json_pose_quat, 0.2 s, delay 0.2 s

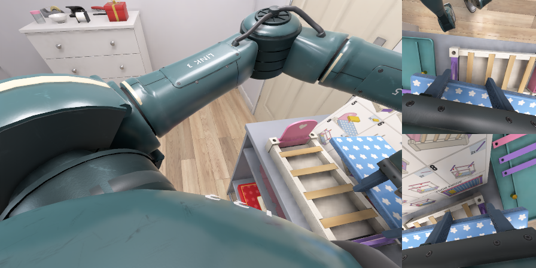R 499 -214 175, 1 -2 -100, -68 -73 0, 70. L 388 -113 173, -1 1 -100, 68 73 0, 71. Base. Head 46 49. Camera 84 56 495, 46 47 -75, 72 -70 0
{"right": {"position": [0.499, -0.214, 0.175], "rotation": [0.006, 0.931, -0.365, 0.010], "gripper": 0.070}, "left": {"position": [0.388, -0.113, 0.173], "rotation": [0.005, -0.366, -0.931, -0.002], "gripper": 0.071}, "base": [0.000, 0.000, 0.000], "head": [0.802, 0.855]}

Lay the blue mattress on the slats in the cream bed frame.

{"right": {"position": [0.496, -0.211, 0.175], "rotation": [0.004, 0.932, -0.363, 0.004]}, "left": {"position": [0.391, -0.114, 0.174], "rotation": [0.000, -0.367, -0.930, -0.001]}, "base": [0.000, 0.001, 0.013], "head": [0.800, 0.855]}
